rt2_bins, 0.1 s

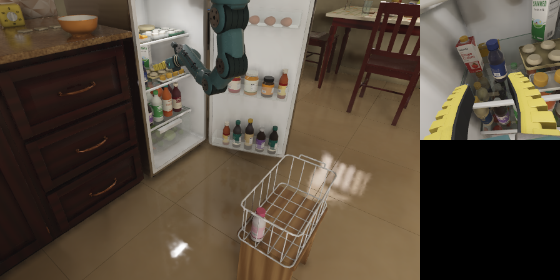R 406 -408 668, 87 -34 -36, -37 -93 0, 51. Base. Camera -95 993 1133, 13 -83 -54, -99 -16 1

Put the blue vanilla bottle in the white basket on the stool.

0 138 121 127 128 128 127 114 128 128 128
